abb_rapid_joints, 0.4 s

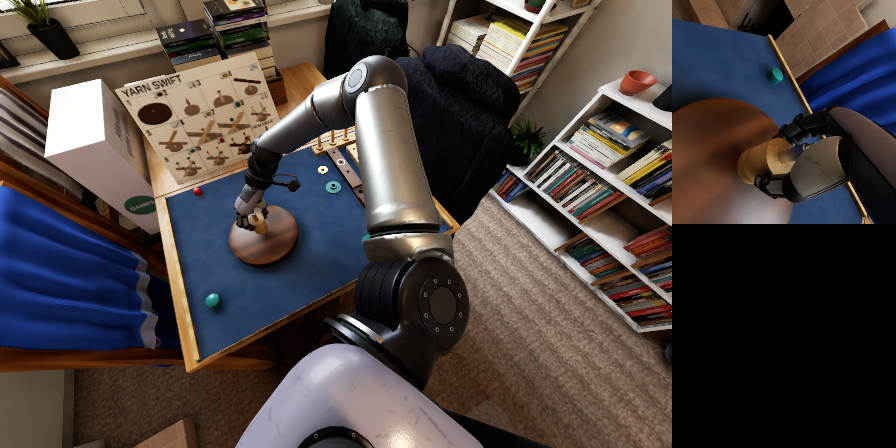R joints 121 46 22 91 -10 -43 -101, 474 -193 99, 0 0 -100, 9 100 0, 31, tips 13 17 104, 20 61 105, 5 61 105, -9 36 47. Torso joints 748. Base. Head -52 59. Camera 93 -55 664, 32 -40 -86, -78 -62 0
MoveAbsJ [120.5,45.7,22.3,91.2,-10.5,-42.8,-101.1], vmax, fine, tool0;
g_MoveTo 31.4;
Set_thumb [12.9,16.9,104.4];
Set_index [19.8,60.6,105.4];
Set_middle [5.4,61.0,105.2];
Set_ring [-8.6,35.6,46.8];
Set_torso [747.6];
Set_base [0.0,0.0,0.0];
Set_head [-51.7,59.2];

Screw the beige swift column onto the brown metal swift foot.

MoveAbsJ [118.7,45.8,22.9,90.4,-10.4,-42.3,-102.0], vmax, fine, tool0;
g_MoveTo 16.8;
Set_thumb [13.6,30.3,102.1];
Set_index [19.0,53.1,103.3];
Set_middle [5.3,53.4,103.2];
Set_ring [-8.6,35.3,47.6];
Set_head [-51.7,59.1];
